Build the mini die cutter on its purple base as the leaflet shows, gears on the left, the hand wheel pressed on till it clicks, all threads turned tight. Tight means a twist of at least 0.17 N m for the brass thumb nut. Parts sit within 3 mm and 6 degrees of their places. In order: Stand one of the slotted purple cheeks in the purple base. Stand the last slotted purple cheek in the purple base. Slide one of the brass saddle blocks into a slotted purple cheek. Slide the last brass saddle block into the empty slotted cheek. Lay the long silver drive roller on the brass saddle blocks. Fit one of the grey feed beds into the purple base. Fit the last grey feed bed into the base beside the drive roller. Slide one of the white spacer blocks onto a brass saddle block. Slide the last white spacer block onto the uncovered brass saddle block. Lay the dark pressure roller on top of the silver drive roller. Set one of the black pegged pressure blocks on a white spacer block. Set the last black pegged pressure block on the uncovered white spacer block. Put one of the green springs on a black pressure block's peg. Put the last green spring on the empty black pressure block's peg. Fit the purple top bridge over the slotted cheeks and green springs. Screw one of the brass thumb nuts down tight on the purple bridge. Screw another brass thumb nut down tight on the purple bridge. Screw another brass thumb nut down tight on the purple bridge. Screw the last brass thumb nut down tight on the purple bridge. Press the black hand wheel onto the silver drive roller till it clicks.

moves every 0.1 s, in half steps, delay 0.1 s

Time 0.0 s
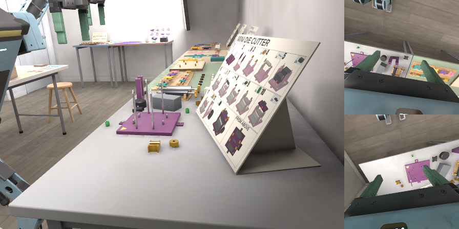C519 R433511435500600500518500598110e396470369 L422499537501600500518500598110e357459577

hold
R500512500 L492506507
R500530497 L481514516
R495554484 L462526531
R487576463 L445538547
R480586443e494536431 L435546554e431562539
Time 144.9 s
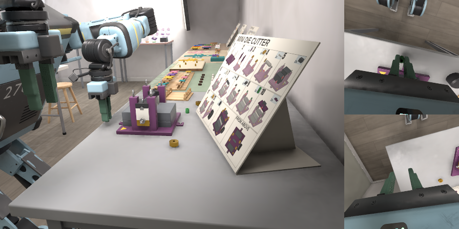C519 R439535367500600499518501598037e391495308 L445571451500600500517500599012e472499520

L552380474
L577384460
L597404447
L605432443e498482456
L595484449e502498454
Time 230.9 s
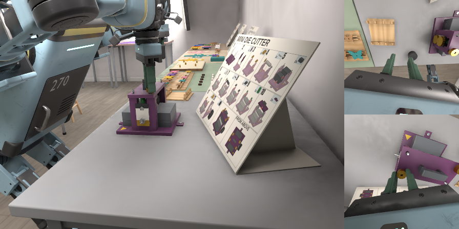C519 R482546432499600500478500598024e458488359 L485534511500600500456500410034e475498585

R503498500500618500500
R503498500500620500500
R503498500498620499500e492472507
R503498500498618499500
R503498500498618499500e491470508
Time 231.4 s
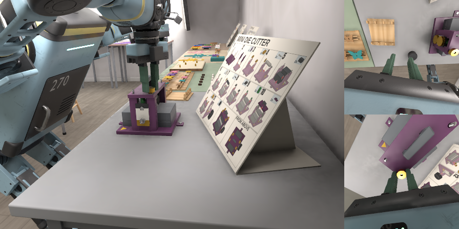C519 R482546432499600500576501565024e456482360 L485534511500600500456500410034e475498585

R503498500500612500500
R502498501500570500500
hold
hold
hold
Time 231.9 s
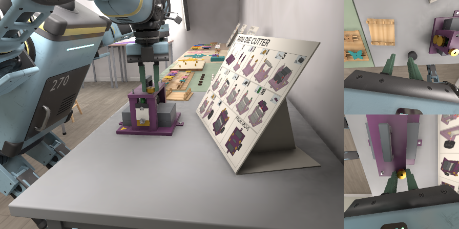C519 R482546432499600500600501506024e454477362 L486534511500600500456500410034e475498585

R503498500500482500510
R503498500500460500500
R500500500500426500500e504512498
R498502499500396500500
R500500500500382500500
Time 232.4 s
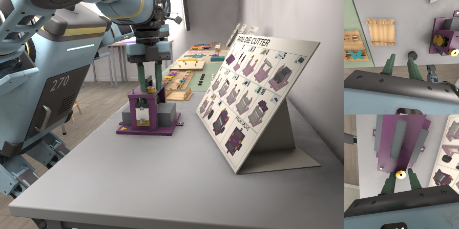C519 R482546432499600500590501544034e455479361 L486534511500600500456500410034e475498585

R500500500500382500500e506520495
R500500500500380500500
R500500500500380500500
R500502500500382500500e506524495 L500500500
R500500500500380500500
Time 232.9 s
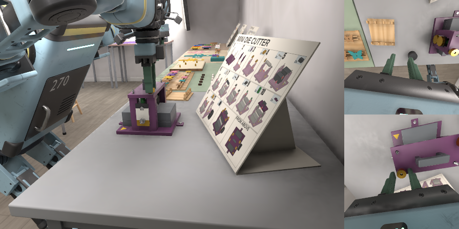C519 R482546432499600500501500600034e457486360 L486534511500600500456500410034e475498585

R500500500500380500500e505520496
R500500500500380500500
R500500500500380500500e506518499
R500500500500380500500
R500500500498380499500
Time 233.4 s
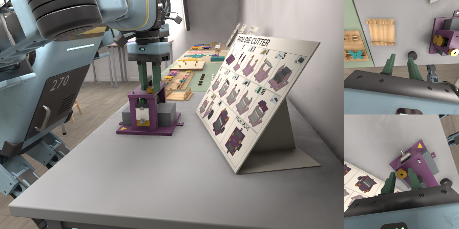C519 R482546432499600500411499545034e458491359 L486534511501600500456500410034e475498585

R500502500500380500500e504516501
R500500500500380500500
R500500500500382500500
R500500500500382500500e504516501
R500500500500382500500
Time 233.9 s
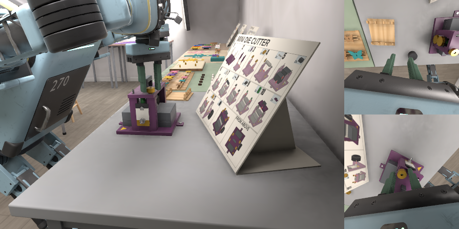C519 R482546432499600500420499441034e460497359 L486534511500600500456500410034e475498585

R500500500500380500500e503512500
R500500500500380500500
R500500500501380498500
R500502500501378498500e503516502
R498500499500382500500
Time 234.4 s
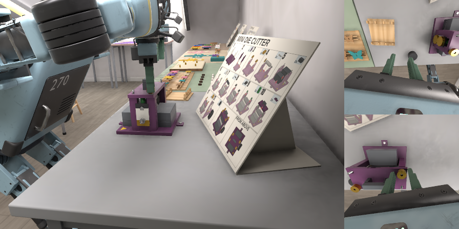C519 R482546432500600500517500402034e461501359 L486534511500600500456500410034e475498585

R500498500500390500500
R500500500500428500500
hold
hold
R500500500500500500500
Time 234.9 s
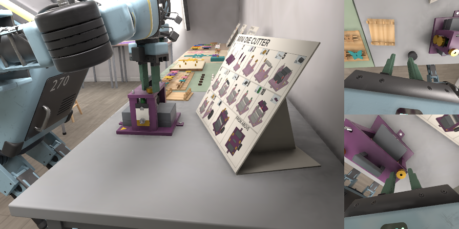C519 R482546432499600500573500432034e461504359 L486534511500600500456500410034e475498585

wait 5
R500502500
hold
hold
hold
R500500500500518500478e498492499
R500500500500540500500
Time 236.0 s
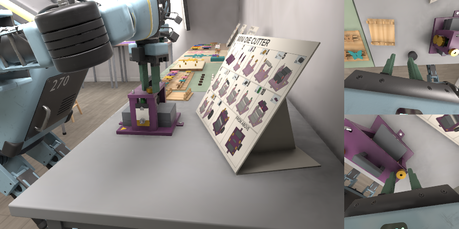C519 R482546432499600500572500431034e461504359 L486534511500600500456500410034e475498585

R500500500500572500500
R503500500500602500500e497484498
R503498500500618500500
R503498500500620500500
R503498500500620500500e496482499
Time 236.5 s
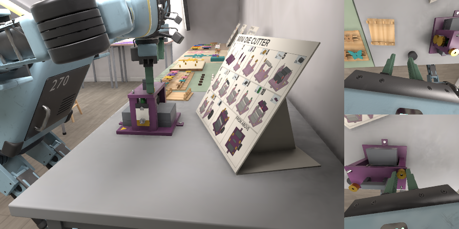C519 R482547432499600500498500400024e461501359 L485534511500600500456500410034e475498585

R503498500500620500500
R501498498500618500500
R501498498500618500500e496480502
R501498498500622500500
R501498498500620500500
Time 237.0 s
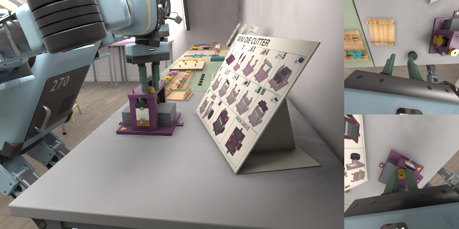C519 R482547432499600500410500457024e460497359 L486534511501600500456500410034e475498585

R501498498500620500500e494478501
R501498498500620500500
R501498498499620502500
R501498498500620500500e495476504
R501498498500618500500
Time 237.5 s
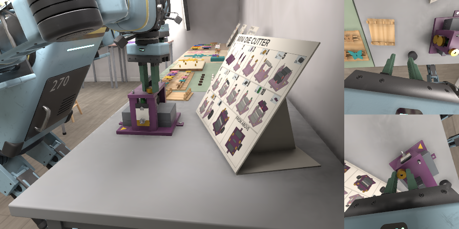C519 R482547432500600500421500561024e459492359 L486534511500600500456500410034e475498585

R501498498500620500500e492472501
R501498498500620500500
R501498498500620500500
R500498500500620500500e494476505
R500498500500618500500
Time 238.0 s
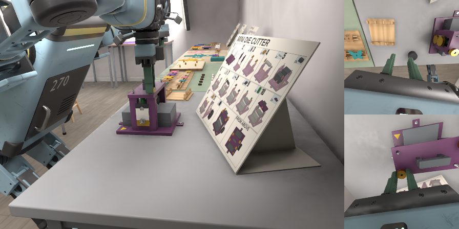C519 R482547432500600500520500598024e457486359 L486534511500600500456500410034e475498585

R500498500500620500500
R502498501500620500500e492472507
R502498501500620500500
R502498501500612500500
R502498501500570500500e492478504
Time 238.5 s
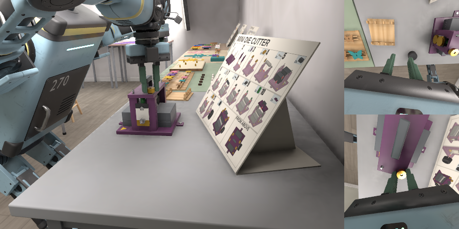C519 R482547432499600499596501527024e455480361 L485534511501600500456500410034e475498585

R502496501500526500500
hold
hold
R502496501500482500510
R502496501500460500500
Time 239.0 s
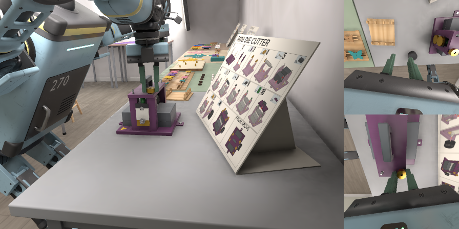C519 R482547432499600499600501507024e454477362 L486534511500600500456500410034e475498585

R502498501500428500500
R498502499500400500500
R500500497500388500500e506524492
R500500500500388500500
R500500500500388500500
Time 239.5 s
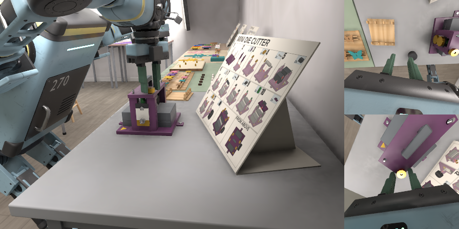C519 R482546432500600500565500576034e456482360 L486534511500600500456500410034e475498585

R500502500500388500500e507522498
R500502500500388500500
R500500500500388500500e506518499
R500500500500386500500
R500500500500388500500
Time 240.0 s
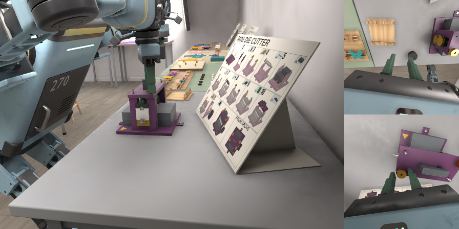C519 R482546432500600500467500594034e457488359 L486534511500600500456500410034e475498585

R500500500500388500500e504516498
R500500500498388499500
R500500500498388499500
R500500500500388500500e504514501
R500500500500388500500
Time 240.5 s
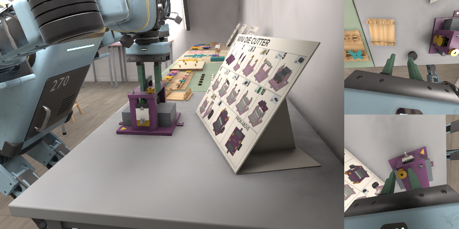C519 R482546432500600500402500519034e459494359 L486534511500600500456500410034e475498585

R500500500500388500500
R500502500500386500500e504518501
R500500500500388500500
R498500499498388499500
R500500500500386500500e503510502
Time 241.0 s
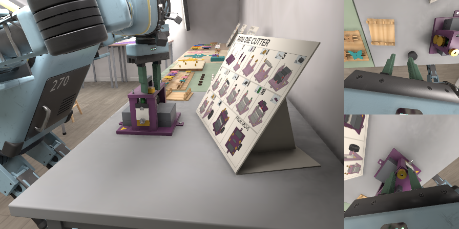C519 R482546432499600500434499425034e460498359 L486534511500600500456500410034e475498585

R500500500500388500500
R500500500500390500500
R500500500500388500500
R500500500500386500500e503512502
R500500500500388500500
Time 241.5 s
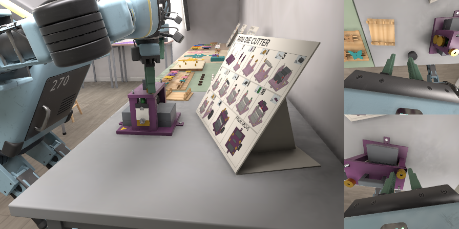C519 R482546432499600500531500405034e461502359 L486534511500600500456500410034e475498585

R500500500500394500500
R500500500500432500500e500504497
hold
hold
R500500500500500500500
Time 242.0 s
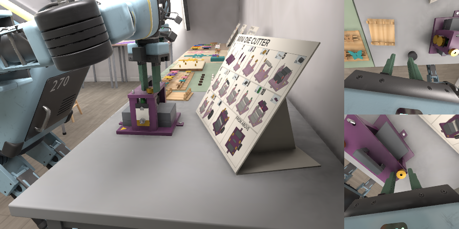C519 R482546432500600500580500440034e461504359 L486534511500600500456500410034e475498585

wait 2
R500500500500518500478
R500500500500540500500
R503500500500574500500
R503500500500604500500e497486498
R503500500500618500500
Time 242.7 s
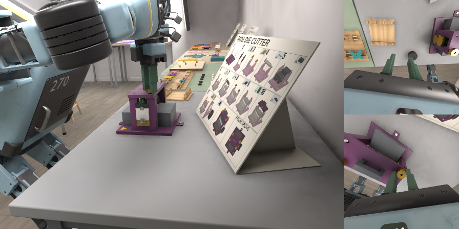C519 R482546432499600500551500414024e461503359 L485534511501600500456500410034e475498585

R503500500500620500500
R503500500500622500500e494480501
R503500500498622499500
R503500500498620499500
R503500500500620500500
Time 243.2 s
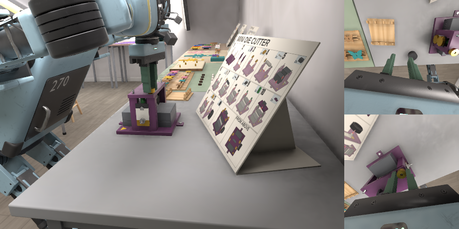C519 R482546432499600500446499416024e460499359 L485534511500600500456500410034e475498585

R501500498500622500500e496480502
R501500498500622500500
R501500498500620500500e494478501
R501500498500622500500
R501500498500620500500
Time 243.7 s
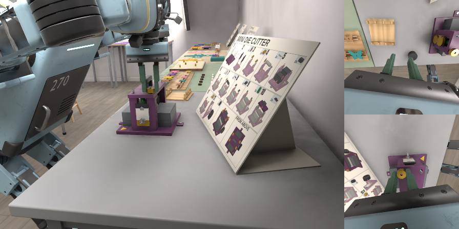C519 R482546433499600500401499512024e459495359 L486534511500600500456500410034e475498585

R501500498500618500500e495476504
R501500498500620500500
R501500498500622500500
R501500498500622500500e495480504
R501500498500620500500
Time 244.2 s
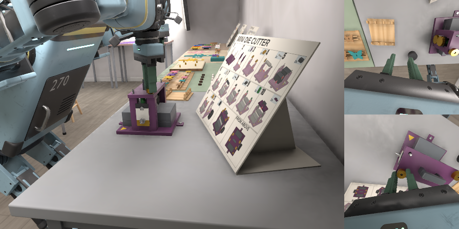C519 R482547432500600500466500594024e458490359 L486534511500600500456500410034e475498585

R500498500500620500500e494474505
R500498500500612500500
R500498500500572500500
R500498500500528500500
hold
